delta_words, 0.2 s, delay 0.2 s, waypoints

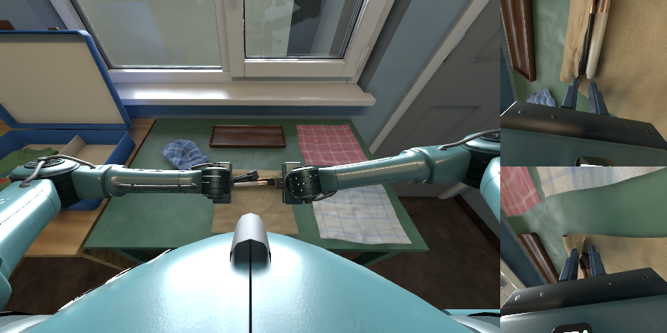R 115 483 335, -1 83 57, -1 57 -83, 20. L -78 488 341, -2 82 57, -1 57 -82, 20. Base. Head 0 50. Camera 1267, 0 76 65, 100 0 0

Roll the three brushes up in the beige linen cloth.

R up 10 near 20 tipaway 0 open 16 L up 10 near 20 tipnear 1 open 16 B499500500 E502500
